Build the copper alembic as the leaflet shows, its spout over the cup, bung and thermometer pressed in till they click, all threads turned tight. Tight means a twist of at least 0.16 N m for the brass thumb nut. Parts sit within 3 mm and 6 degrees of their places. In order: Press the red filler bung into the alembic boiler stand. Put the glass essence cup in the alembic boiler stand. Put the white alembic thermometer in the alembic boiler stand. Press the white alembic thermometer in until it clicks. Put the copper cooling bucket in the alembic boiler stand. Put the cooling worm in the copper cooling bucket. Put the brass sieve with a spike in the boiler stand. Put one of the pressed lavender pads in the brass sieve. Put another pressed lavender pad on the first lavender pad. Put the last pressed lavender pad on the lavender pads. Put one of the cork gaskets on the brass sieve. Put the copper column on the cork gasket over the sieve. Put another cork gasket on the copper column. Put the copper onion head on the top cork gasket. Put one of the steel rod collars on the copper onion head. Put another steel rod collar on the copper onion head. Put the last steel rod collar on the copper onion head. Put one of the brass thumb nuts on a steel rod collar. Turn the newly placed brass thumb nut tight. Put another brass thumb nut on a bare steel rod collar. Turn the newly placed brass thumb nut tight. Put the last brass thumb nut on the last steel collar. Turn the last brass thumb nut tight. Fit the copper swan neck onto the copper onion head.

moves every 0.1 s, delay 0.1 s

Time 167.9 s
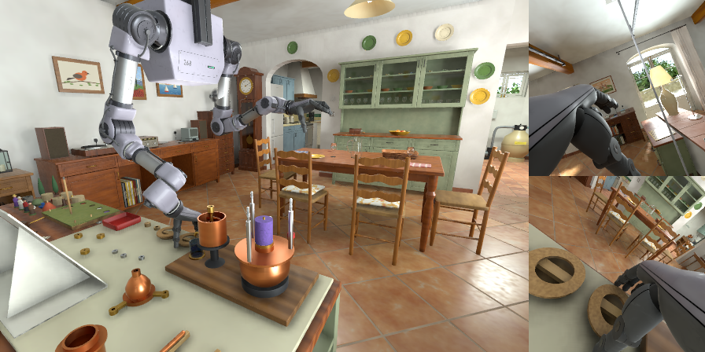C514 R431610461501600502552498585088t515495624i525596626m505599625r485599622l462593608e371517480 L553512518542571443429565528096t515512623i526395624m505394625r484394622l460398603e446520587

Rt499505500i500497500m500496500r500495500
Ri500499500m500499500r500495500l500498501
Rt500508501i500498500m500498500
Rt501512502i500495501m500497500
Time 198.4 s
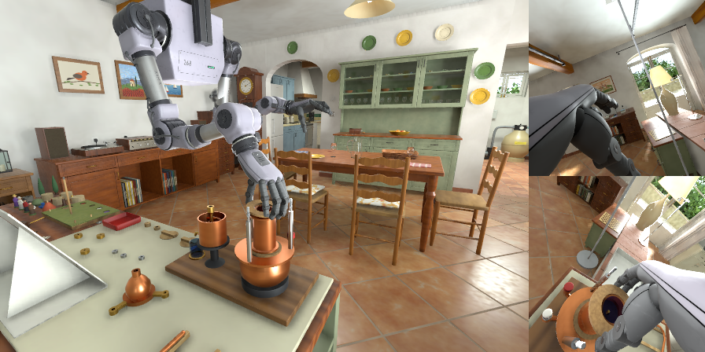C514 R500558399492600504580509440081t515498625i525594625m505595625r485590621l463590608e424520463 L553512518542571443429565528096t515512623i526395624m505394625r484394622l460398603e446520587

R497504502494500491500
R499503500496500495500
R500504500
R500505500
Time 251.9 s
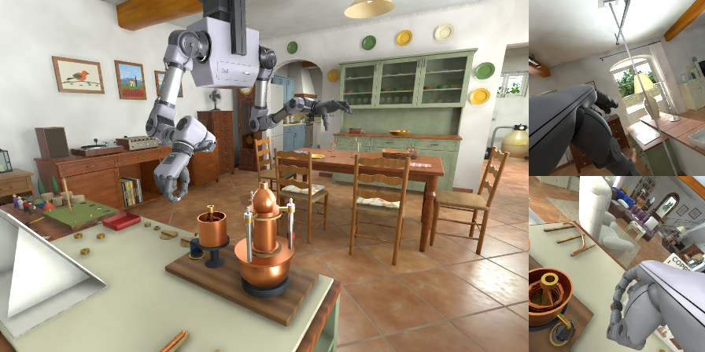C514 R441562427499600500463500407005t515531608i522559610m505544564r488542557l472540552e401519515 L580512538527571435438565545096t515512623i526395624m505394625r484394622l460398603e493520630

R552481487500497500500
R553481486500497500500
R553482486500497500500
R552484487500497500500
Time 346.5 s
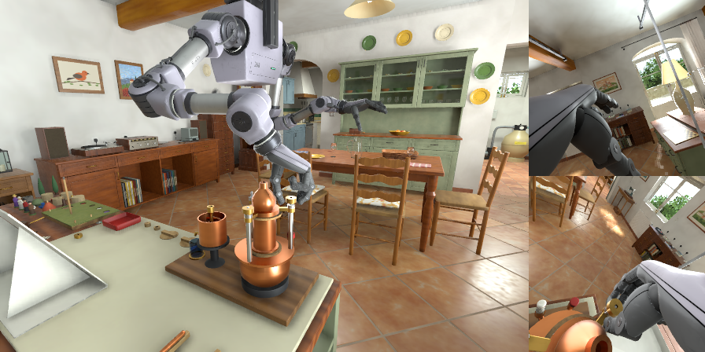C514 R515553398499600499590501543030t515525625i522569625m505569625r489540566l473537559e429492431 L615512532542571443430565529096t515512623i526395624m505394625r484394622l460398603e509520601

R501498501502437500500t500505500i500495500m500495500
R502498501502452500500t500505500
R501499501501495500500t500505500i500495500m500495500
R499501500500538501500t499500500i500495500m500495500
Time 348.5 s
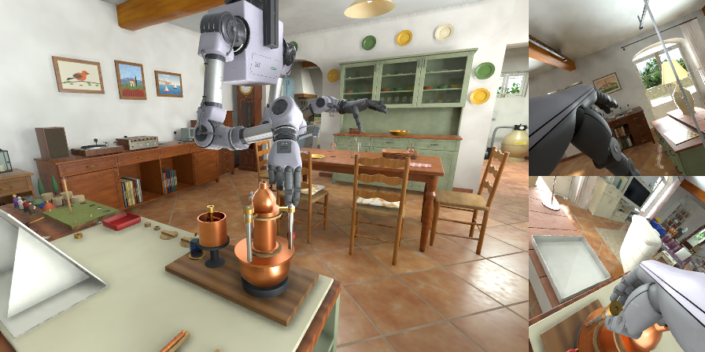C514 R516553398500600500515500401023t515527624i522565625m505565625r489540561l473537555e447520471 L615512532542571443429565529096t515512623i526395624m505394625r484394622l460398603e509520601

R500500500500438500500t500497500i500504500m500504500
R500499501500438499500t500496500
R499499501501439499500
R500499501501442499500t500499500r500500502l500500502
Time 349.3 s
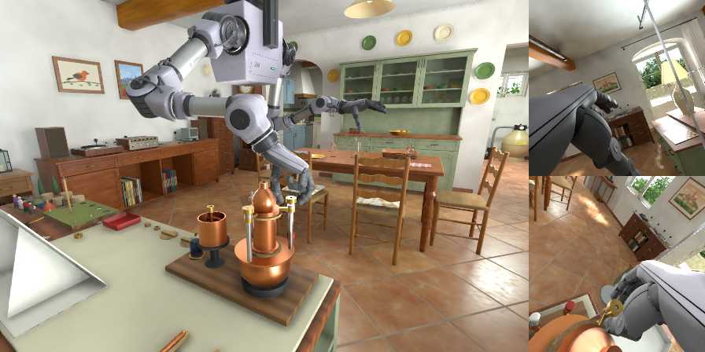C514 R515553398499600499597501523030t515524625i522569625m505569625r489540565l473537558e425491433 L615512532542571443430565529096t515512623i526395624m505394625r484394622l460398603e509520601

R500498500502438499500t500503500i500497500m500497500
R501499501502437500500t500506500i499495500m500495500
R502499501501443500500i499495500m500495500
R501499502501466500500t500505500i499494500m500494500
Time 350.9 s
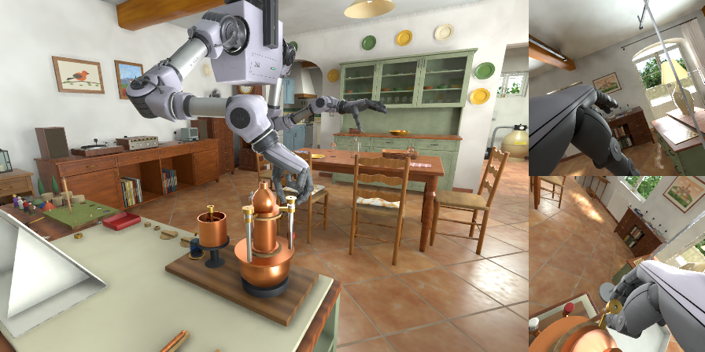C514 R515553398499600501598501478019t515530624i522564625m505563625r488541558l473538554e421494440 L615512532542571443429565529096t515512623i526395624m505394625r484394622l460398603e509520601

R501499500499558499500
R501499499499560500500
R501499499499562500500t502517495m500492497r500501499l500501499
R500499499499562501500t502515496i499492498m500493498
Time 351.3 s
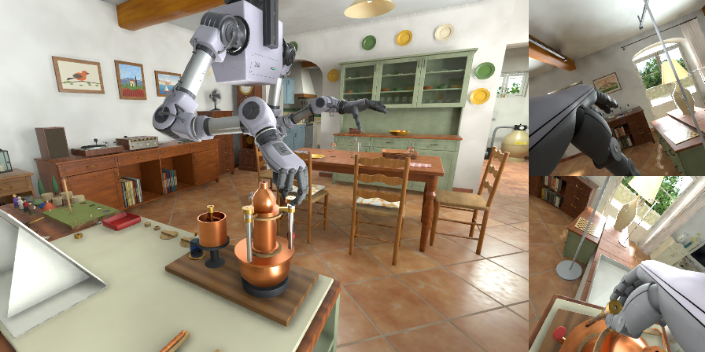C514 R515553398501600501547500412019t515529624i522564625m505563625r488542556l473539552e434514463 L615512532542571443430565529096t515512623i526395624m505394625r484394622l460398603e509520601

R500499499499562501500t501507498i500497499m500497499
R500499499500561501500t500501500i500501500m500501500r500499501l500499501
R500499500500526501500t500500499
R500499500499480501500t500500499i500501500m500501500
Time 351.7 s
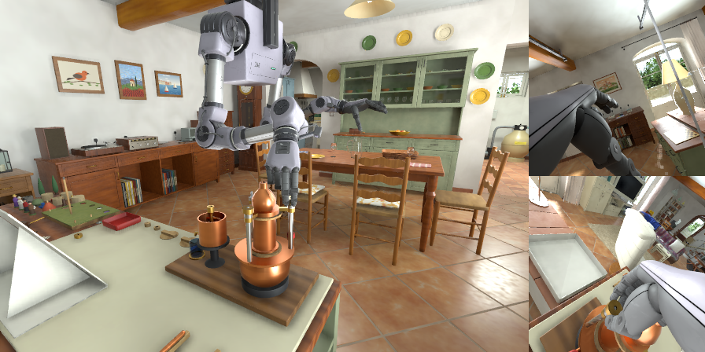C514 R516553398502600500477501403022t514528624i522565625m505564625r488542556l473539552e456522473 L615512532542571443430565528096t515512623i526395624m505394625r484394622l460398603e509520601

R498500500499448501500i500501500m500501500
R499500500500439501500t500499500i500502500m500502500
R501499500500438500500t500497501i500504500m500504500
R500499500500437500500
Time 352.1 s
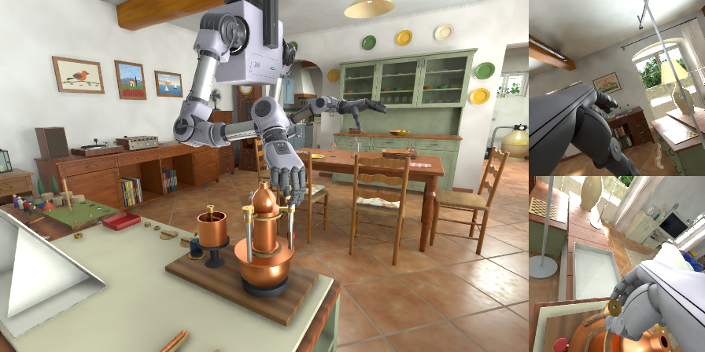C514 R516553398500600500555500417026t515526624i522567625m505567625r488542557l473538553e433513462 L615512532542571443430565529096t515512623i526395624m505394625r484394622l460398603e509520601

R499499500501440499500t500498500i500502500
R500499501501441499500r500499504l500500503
R500499500501445499500r500499505l500499505
R500500499501446500500r500499506l500499505
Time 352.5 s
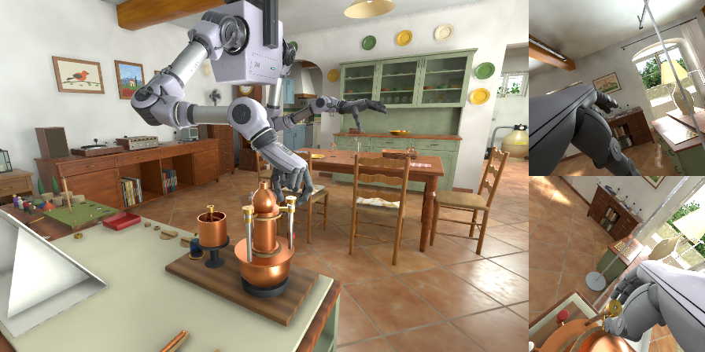C514 R515553399499600500599501485030t515524624i522569625m505569625r489541560l473538555e421493439 L615512532542571443429565529096t515512623i526395624m505394625r484394622l460398603e509520601

R500499499501445500500m500501500r500499505l500500504
R501498500501441499500
R501498500502439499500t500502500i500498500m500498500r500500503
R501499500502437500500t500504500i500495500m500495500
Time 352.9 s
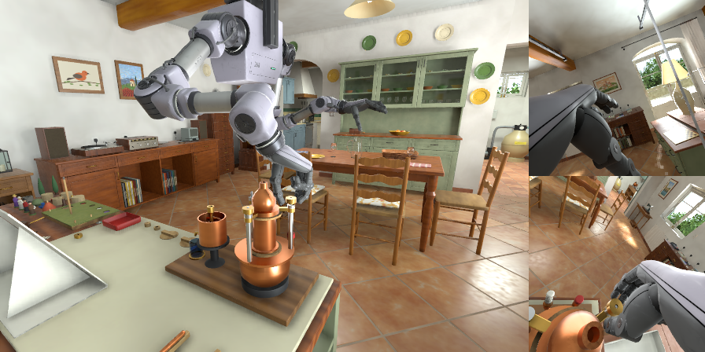C514 R515553398499600499579501562030t515524624i522569625m505569625r489540565l473538559e435495430 L615512532542571443430565528096t515512623i526395624m505394625r484394622l460398603e509520601

R502499501501452500500t500504500
R501499501501495500500t500504500i500499500m500500501
R499500500501538501500t500499500i500499500m500499500
R497500500501558501500t501506499i500496499m500497499r500500499
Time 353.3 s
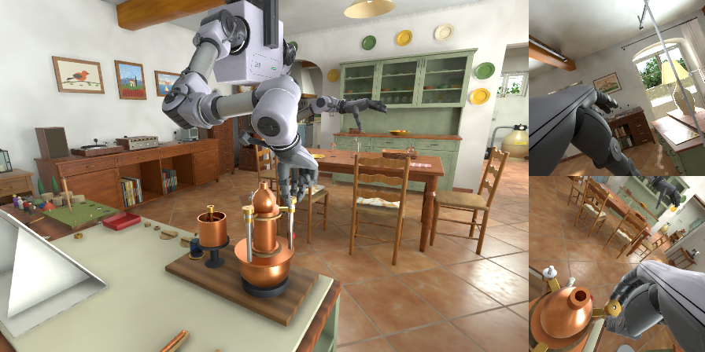C514 R515553398499600500569501572024t515528624i522567626m505566626r489540566l473538559e440497430 L615512532542571443430565529096t515512623i526395624m505394625r484394622l460398603e509520601

R500500501500561500500t501512497i499492498m500493497r500500497l500500497
R501499500500558499500t502516495i499490497m500491496
R501499500499556498500t501513496r500500497
R501499500499555499500t501514496i499490497m500491497r500500497l500500498
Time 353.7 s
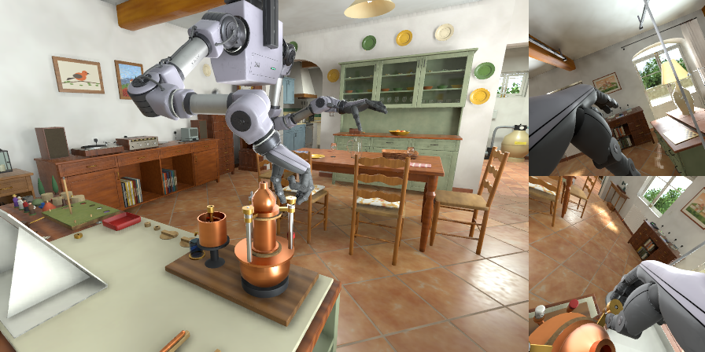C514 R515553398499600501600501497019t515530623i522565625m505564625r489540563l473538556e422492436 L615512532542571443429565529096t515512623i526395624m505394625r484394622l460398603e509520601

R501499500499555499500r500500497l500500498
R501499499499558499500r500500497l500500498
R501499499499561499500i499491498m500492497r500501497l500501498
R500499498499562500500
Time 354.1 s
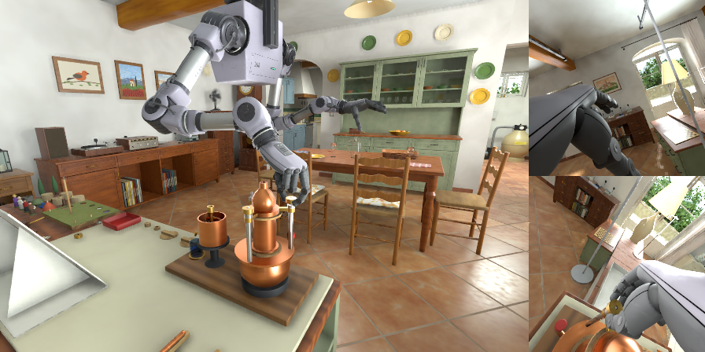C514 R516553398501600501566500425019t515530624i522564625m505564625r489541559l473538554e428509457 L615512532542571443430565529096t515512623i526395624m505394625r484394622l460398603e509520601

R500499498499562501500t501514496i499492498m500494498r500500498l500500498
R500499499500563501500t500506498i500497499m500497499r500499500l500499500
R500499499500561501500t500501500i500501500m500501500r500499501l500499501
R500499499499545502500t500499500
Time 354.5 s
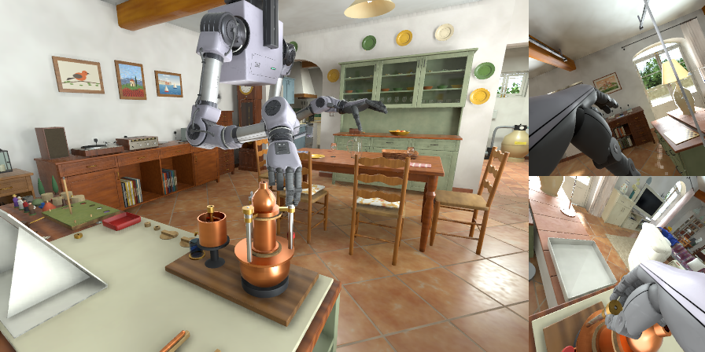C514 R516553398502600501483501401021t515528624i522565625m505564625r489540558l473538553e456522473 L615512532542571443430565528096t515512623i526395624m505394625r484394622l460398603e509520601

R500499500499520502500i500501500m500501500
Ri500501500m500501500
Rt501499500i500502500m500502500
Rt500498500i500503500m500503500
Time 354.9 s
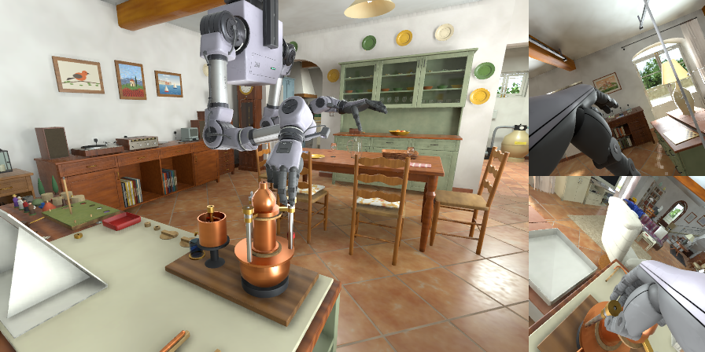C514 R516553398501600499466500406024t515527624i522566625m505566625r489540559l473538554e462522474 L615512532542571443430565529096t515512623i526395624m505394625r484394622l460398603e509520601

hold
R500500499500493500500m500502500r500500501l500500501
R500501499501471501500r500500504l500500503
R500501500501450501500m500501500r500500505l500500504
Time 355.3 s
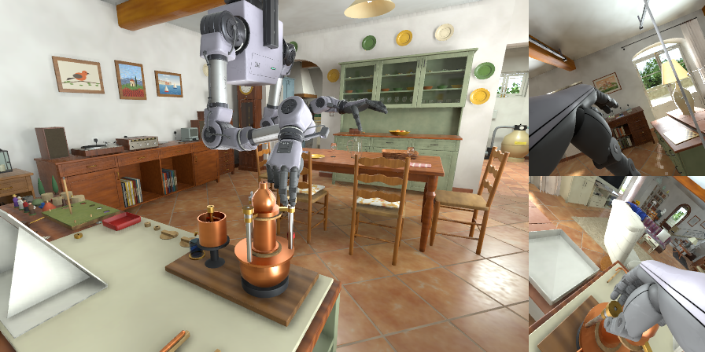C514 R516553398500600500481500402029t515525624i522569626m505569625r489540560l473538555e458522473 L615512532542571443430565529096t515512623i526395624m505394625r484394622l460398603e509520601

R499500500500439501500r500500505l500500504
R500499501500438499500
R500499501500437499500r500500502
R500499501501438499500
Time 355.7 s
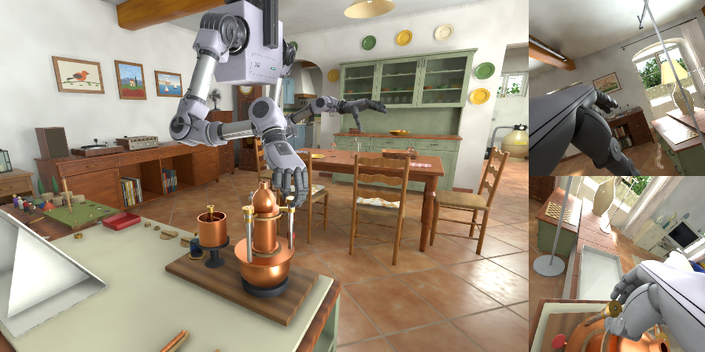C514 R515553398498600500564501423029t515525624i522569626m505569625r489540565l473538559e431511459 L615512532542571443429565529096t515512623i526395624m505394625r484394622l460398603e509520601

R500499501501441499500
R500499500501443499500
R500499500501445499500
R500499499501446499500
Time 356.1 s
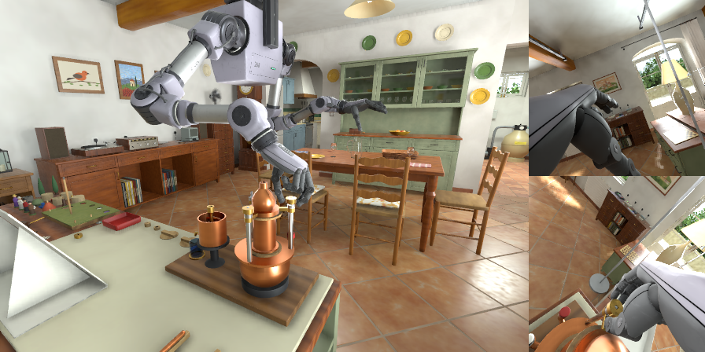C514 R515554398498600499600502495029t515525624i522569626m505569625r489540566l473538559e422493437 L615512532542571443429565529096t515512623i526395624m505394625r484394622l460398603e509520601

R500498499501445499500
R501498500501440499500i500499500m500499500
R501498500501437500500t500504500i500495500m500495500
R502499501502439500500i499494500
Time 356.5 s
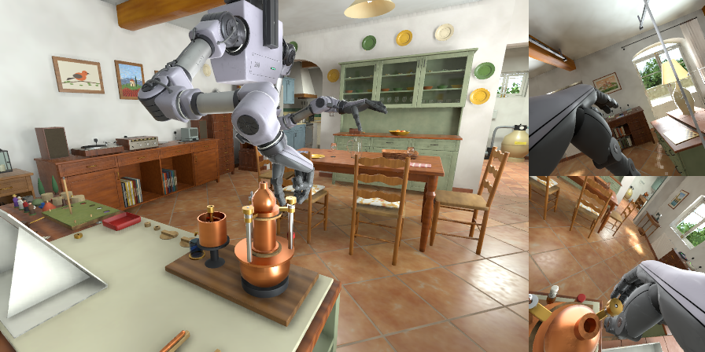C514 R515553398500600498572501570027t515526624i522568626m505568625r489540566l473538559e438496430 L615512532542571443430565528096t515512623i526395624m505394625r484394622l460398603e509520601

R501499501502472500500t500504500i500499500m500495500
R501499500501519501500t500504500
R497500500500551501500t500506499i500496499m500498499
R499500501500561500500t501510497i499491498m500495498r500500498l500500498
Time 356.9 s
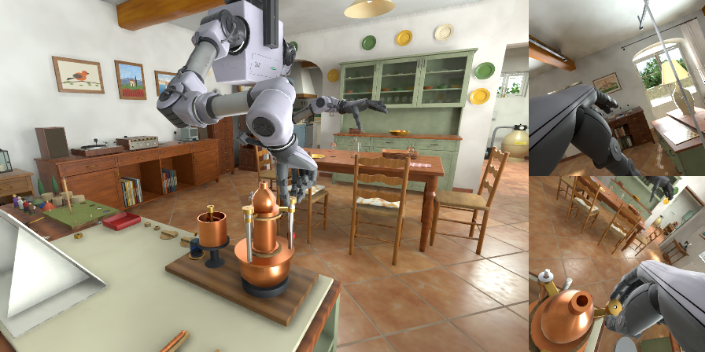C514 R515553398499600499576501565022t514529624i522567626m505565626r489540566l473538559e437496430 L615512532542571443429565529096t515512623i526395624m505394625r484394622l460398603e509520601

R500500501500560499500t502515495i499488497m500491496r500500497
R501500501500556499500l500500497
R501499501500555499500t503514496r500500497
R501499501499556499500r500500497l500500498
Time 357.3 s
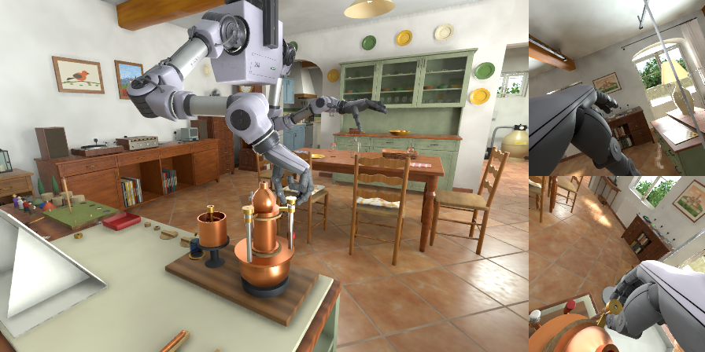C514 R515553398498600500599502487019t514530624i522565626m505563625r489540563l473538556e421493438 L615512532542571443429565529096t515512623i526395624m505394625r484394622l460398603e509520601

R501499500499556499500t503515496l500500498
R501499500499559499500r500500497l500500498
R501499500499561500500
R501499500499563500500r500501497l500501498
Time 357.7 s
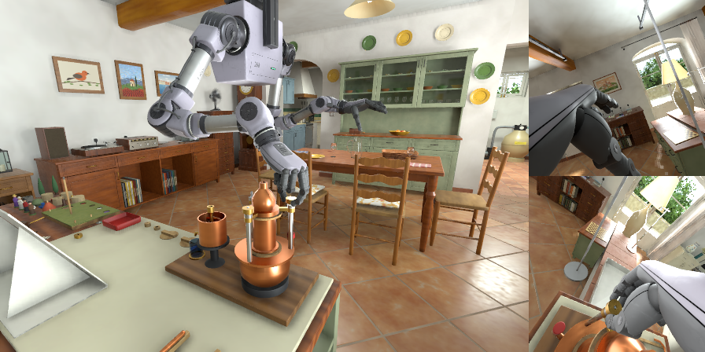C514 R515553398500600501557501418019t515529624i522564626m505563625r489540559l473538554e432512461 L615512532542571443430565529096t515512623i526395624m505394625r484394622l460398603e509520601

R501499499499562501500t502510497i499494498m500496498r500500499l500500499
R501499499499563501500t500503500i500499500m500499500r500500501l500500501
R502499500499548501500t499500500i500501500m500501500
R501499500499504501500t501500500m500501500
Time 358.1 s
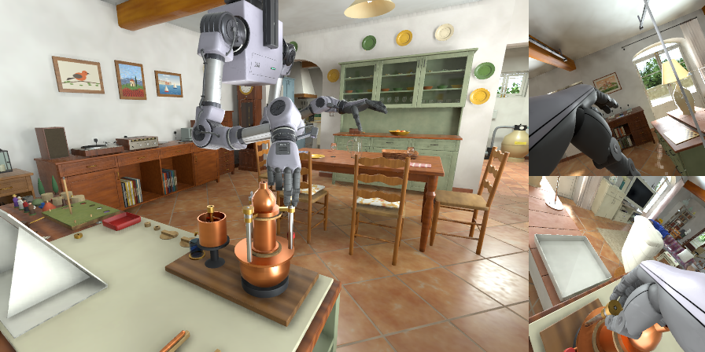C514 R516553398501600500479500402022t513527625i522565626m505564625r489540559l473538554e458522473 L615512532542571443430565528096t515512623i526395624m505394625r484394622l460398603e509520601

R500500500500462501500t501500500i500501500m500501500
R498500500500443501500t501500500i500502500
R500499500500438500500t500497499i500504500m500503500
R501499500500437499500t500497499m500503500
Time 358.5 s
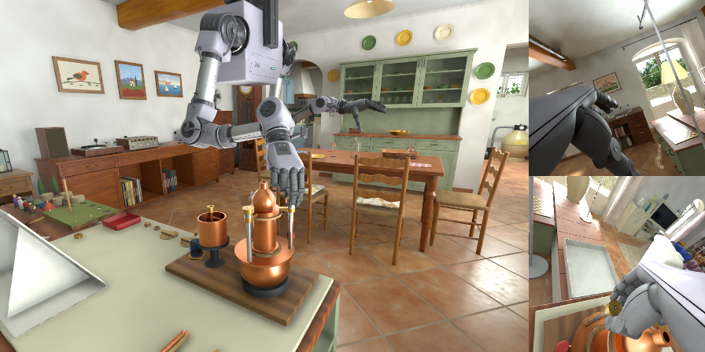C514 R516553398499600500546501411025t515526624i522567626m505565625r489540559l473538554e437516465 L615512532542571443430565529096t515512623i526395624m505394625r484394622l460398603e509520601

R500499501501439499500
R500499501501441499500t500499500i500501500m500502500r500500503l500500502
R500499500501442499500m500502500r500500505l500500503
R500499499501445499500r500500505l500500504
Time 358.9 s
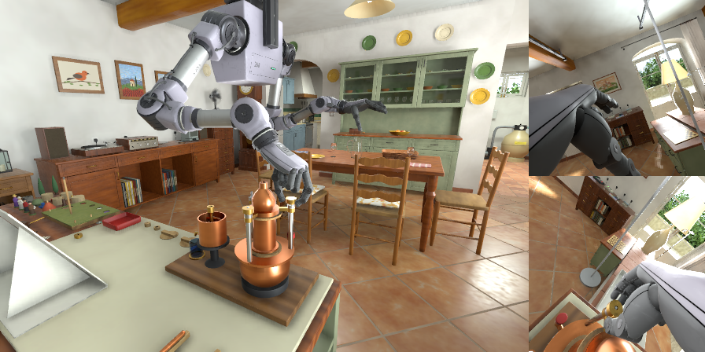C514 R515553399499600499597501475030t515524624i522569626m505568625r489540562l473538556e421496442 L615512532542571443429565529096t515512623i526395624m505394625r484394622l460398603e509520601

R500499499501446500500r500500504
R500499499501444500500l500500502
R501499500501441499500i500498500m500499500
R501498500501437499500t500503501i500495500m500496500
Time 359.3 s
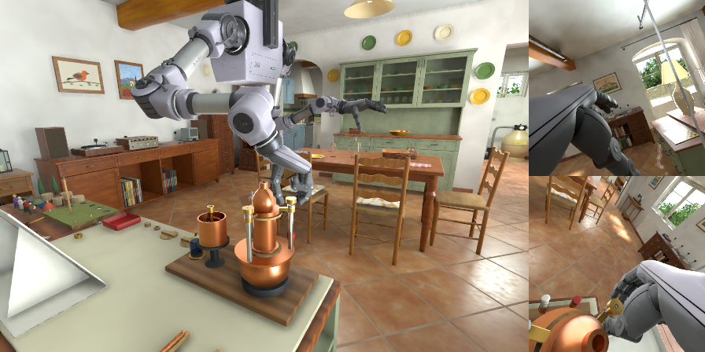C514 R515554398499600498585501552030t515524624i522569626m505569625r489540566l473538559e432494431 L615512532542571443430565529096t515512623i526395624m505394625r484394622l460398603e509520601

R501499500501438500500t500504501i499494500m500495500
R501498501502455500500t500504500i500496500m500495500
R501498501502478501500t500506500i500500499m500498500
Rt500503499i500497499
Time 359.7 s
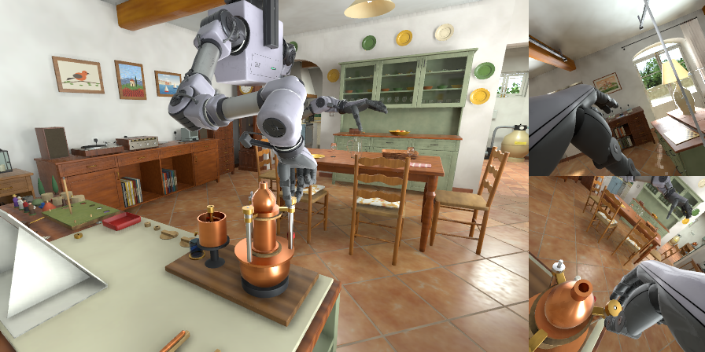C514 R515553398501600500538500592023t515527625i522565626m505564625r489540566l473538559e452501430 L615512532542571443430565528096t515512623i526395624m505394625r484394622l460398603e509520601

Rt501509498i499494499m500497499r500500499l500500499
Rt502514496i499490498m500493497r500500497l500500497
R500500500500518500500
R500501500500542501500t501512497i499493498m500495498r500500497
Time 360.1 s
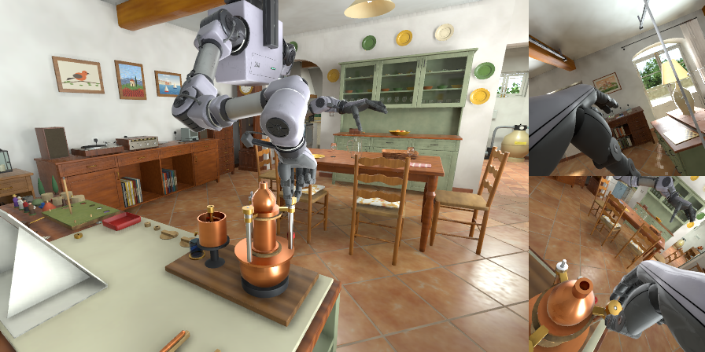C514 R516553398500600500546500589019t515529624i522564626m505562625r489540563l473538557e450500430 L615512532542571443430565529096t515512623i526395624m505394625r484394622l460398603e509520601

R499500500500557501500t501513496r500500497l500500498
R499500499500561500500t502515496i499492498m500495498l500500498
R499500500499561499500t503516495i499490497m500493497r500500497l500500498
R500500500499556499500l500501498
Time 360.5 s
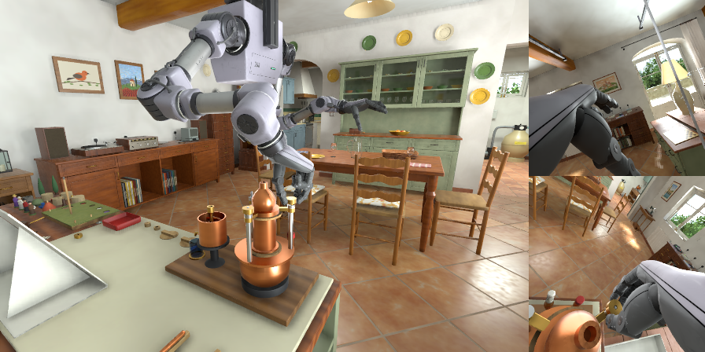C514 R515553398498600500596502527019t514530624i522565626m505563625r489540560l473538554e426491432 L615512532542571443429565529096t515512623i526395624m505394625r484394622l460398603e509520601

R500500500500555499500r500501497l500501498
R501500500500555499500l500501498
R501500500499556499500
R501500500498559500500r500501498l500501498
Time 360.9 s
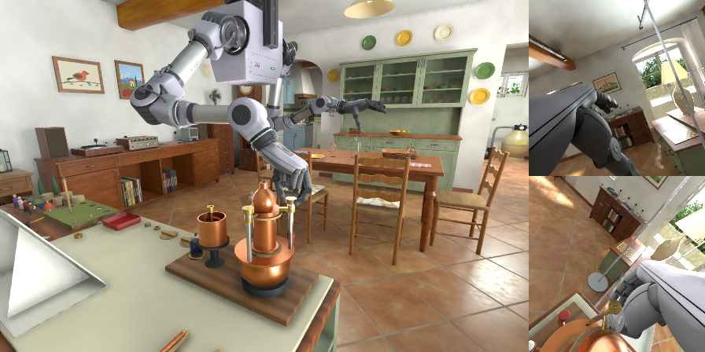C514 R515553398500600502587501450019t515529624i522564626m505563624r488541557l473539552e422501448 L615512532542571443429565529096t515512623i526395624m505394625r484394622l460398603e509520601

R500500499498562500500
R500500499499563500500
R500500499499563501500t501511497i500494498m500496499r500501500
R500500499500562502500t500503500i500499500m500499500r500500501l500500501
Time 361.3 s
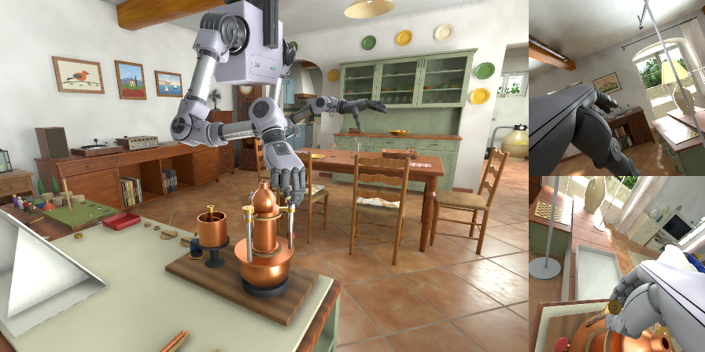C514 R515553398502600501516501401019t515528624i522563625m505562624r488542556l472540551e445519470 L615512532542571443430565529096t515512623i526395624m505394625r484394622l460398603e509520601

R501500500500547502500t500501500i500501500m500501500
R500500500499504501500t501500500i500501500m500501500
R499500500499462501500t501500500i500502500m500501500
R498500500500441501500i500502500m500501499
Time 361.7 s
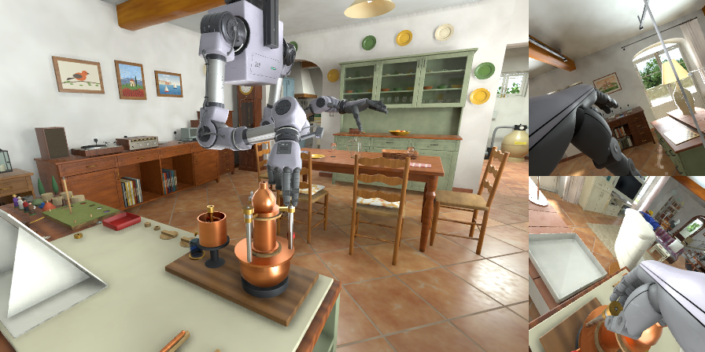C514 R516553398501600500492500400023t515527625i522564625m505564625r488542557l472540552e457522473 L615512532542571443430565529096t515512623i526395624m505394625r484394622l460398603e509520601

R500499500500437500500t499497499i500504500m500504500
R501499500500438499500
R500499501500438499500m500502500
R500499501501440500500t500499500i500502500m500501500r500499503l500499502
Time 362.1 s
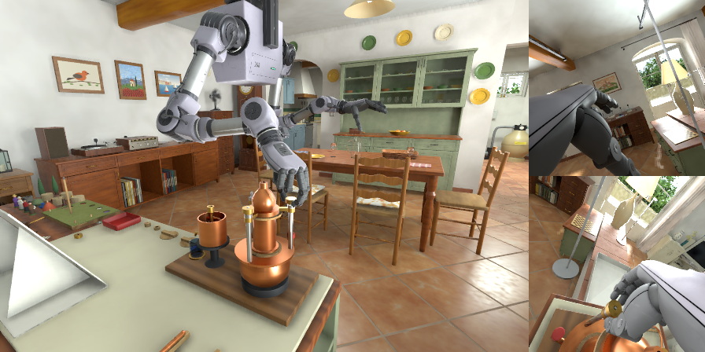C514 R515553398499600500571500430029t514524624i522568625m505567625r488542557l472540552e430511459 L615512532542571443429565529096t515512623i526395624m505394625r484394622l460398603e509520601

R500499500501442500500t500501501i500501500r500499505l500499504
R500499499501444499500m500501501r500498506l500499505
R499499499501445499500m500501501r500499505l500499505
R500499499501444500500r500499504
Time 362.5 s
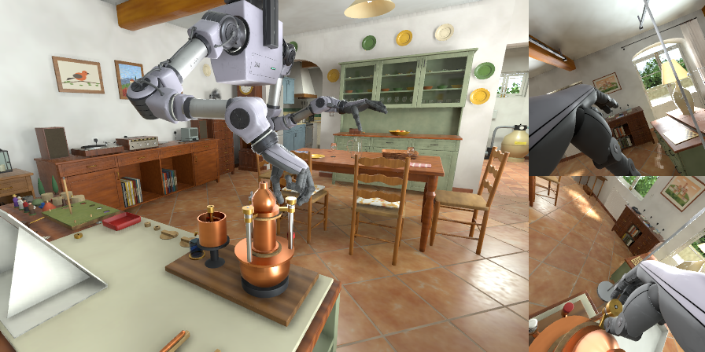C514 R515554398499600499599501514030t514524625i522570625m505569625r489540563l473538557e423491434 L615512532542571443429565529096t515512623i526395624m505394625r484394622l460398603e509520601

R501499500501441500500t501502500i500499500m500499500r500500503l500499503
R502498500501437499500t501506500i500495500m500496500
R501498500502439499500t500506500i499495500m500495500
R501499501502472500500t500506500i499494500m500495500
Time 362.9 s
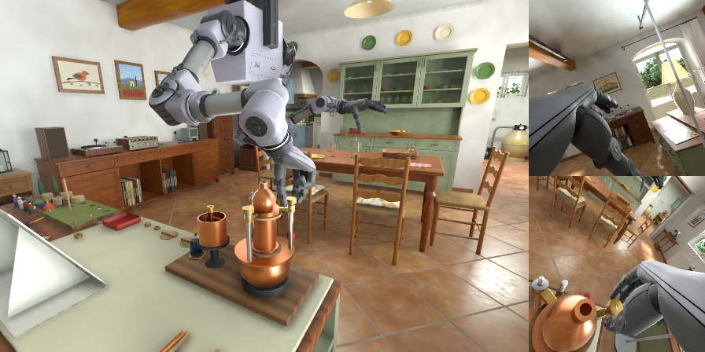C514 R515553398500600499556501583022t515529625i522567626m505566626r489540566l473537560e445499430 L615512532542571443430565528096t515512623i526395624m505394625r484394622l460398603e509520601

R501500501501519501500t500503500i500499500m500500499
R498501500500551501500t500508498i500497499m500498499l500500499
R499500500500560500500t502514496i500494498m500495498r500500497l500500497
R501500500500559499500t502518494i499490497m500490497
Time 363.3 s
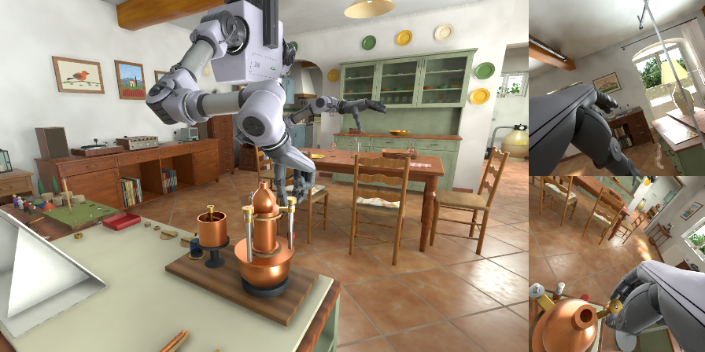C514 R515553398499600500583501556021t514530625i522566626m505566625r489540566l473537559e437496430 L615512532542571443429565529096t515512623i526395624m505394625r484394622l460398603e509520601

R501500501500557499500r500500497l500500497
R501499501500554499500r500500497l500500498
R502499501499556499500m500492497l500500498
R502500500499557499500r500500497l500500498
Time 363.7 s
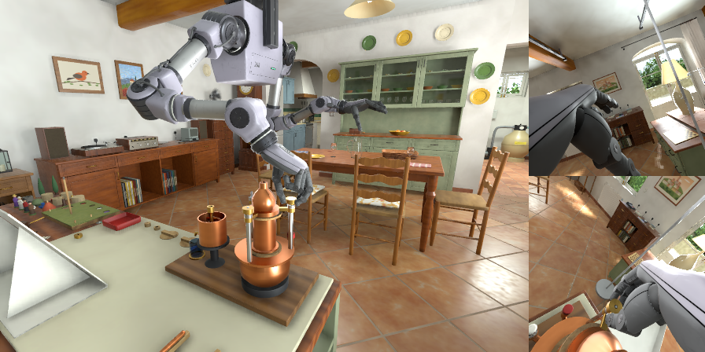C514 R515553398499600501595501468019t514531625i522565625m505564625r489540561l473537555e421497443 L615512532542571443429565529096t515512623i526395624m505394625r484394622l460398603e509520601

R501500499499559500500
R501499499499562500500t503517494r500501497l500501498
R501499498499563501500
R501499498499563501500t502512497i500495499m500495499r500500499l500500499
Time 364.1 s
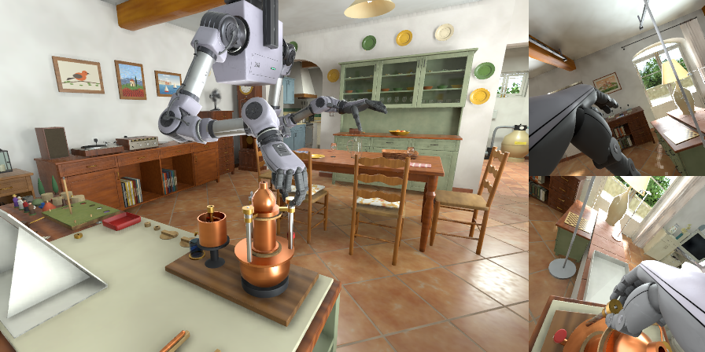C514 R515554398501600501537501407019t515530624i522565625m505563625r488541558l473538553e438516466 L615512533542571443430565529096t515512623i526395624m505394625r484394622l460398603e509520601

R501499498499562501500t500503500i500499500m500499500r500499501l500499501
R501499499499554501500t499501500i500501500m500501500r500499502
R501499500500532502500t500501500i500502500m500502500
R500499500500511502500t501501500m500502500
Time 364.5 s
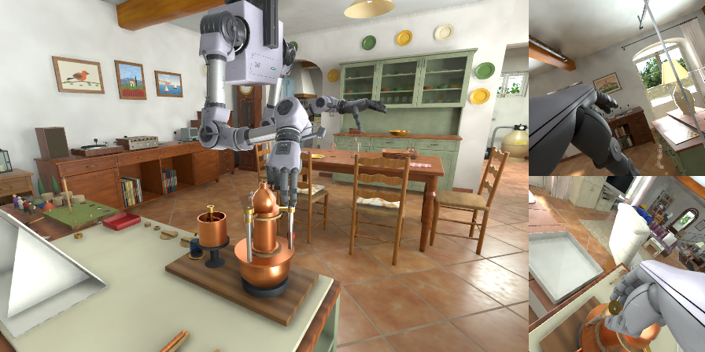C514 R516553398501600500468500405023t513527625i522566625m505565625r489540559l473537554e461522473 L615512532542571443430565528096t515512623i526395624m505394625r484394622l460398603e509520601

Ri500502500
Rt501498499i500504500m500504500
Rt501497499
Rt501497499i500502500
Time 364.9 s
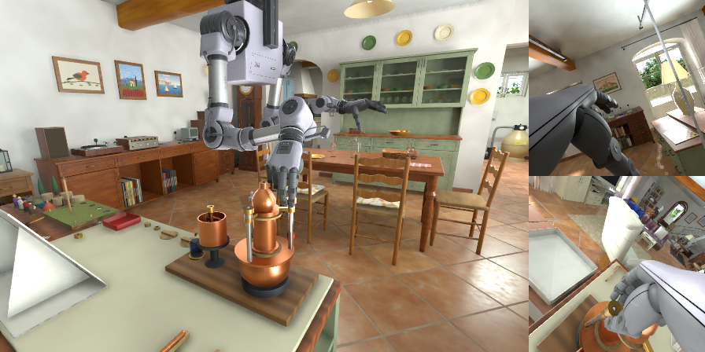C514 R516553398500600500466500406027t514526625i522569625m505567625r489540560l473537554e462522473 L615512532542571443430565529096t515512623i526395624m505394625r484394622l460398603e509520601

hold
R500501500501483500500r500500503l500500503
R501501500501459501500r500500505l500500504
R499501500500443501500t500501500r500500505l500500504
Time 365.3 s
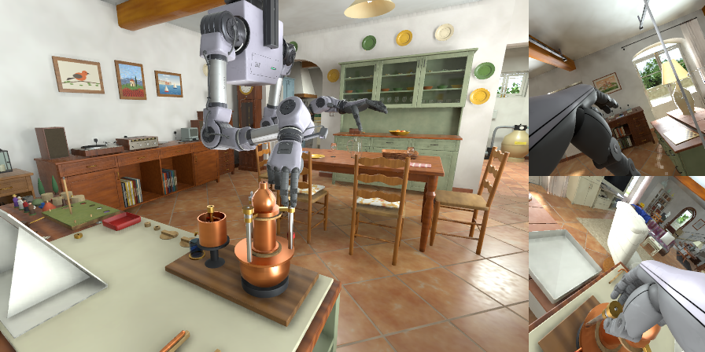C514 R516554398499600501492501400031t515524624i523570625m505569625r489540562l473537557e455521473 L615512532542571443430565529096t515512623i526395624m505394625r484394622l460398603e509520601

R500499500500439500500
R500499501500437499500r500500502l500500502
R500499501500438499500
R500499501501439499500
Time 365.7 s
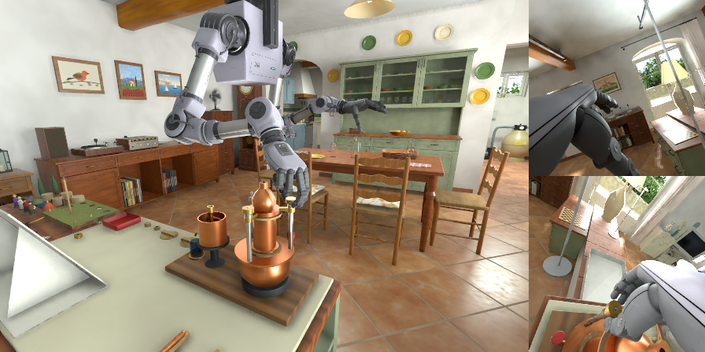C514 R516554398498600499571501430030t515524624i523570625m505569625r489540566l473537559e429509457 L615512532542571443429565529096t515512623i526395624m505394625r484394622l460398603e509520601

R500499500501441499500
R500499500501444499500
R499499500501446499500
R500498499501444499500
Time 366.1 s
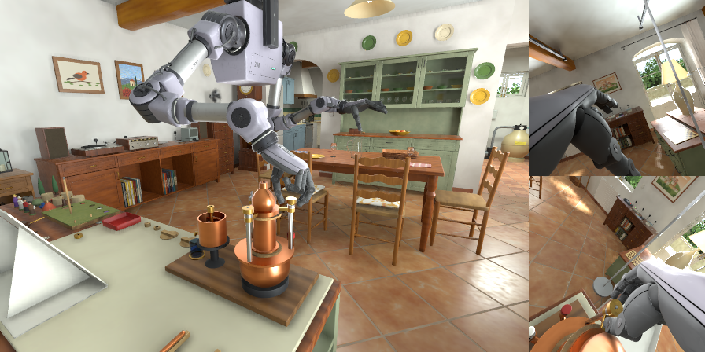C514 R515554398498600499600502504030t515524624i523570625m505569625r489540566l473537560e423492436 L615512532542571443429565529096t515512623i526395624m505394625r484394622l460398603e509520601

R500498499501442499500
R501499500502439499500t500502500i500497500m500498500
R501499501502437500500t500504500i500495500m500495500
R502498501501451500500t500504500i500495500
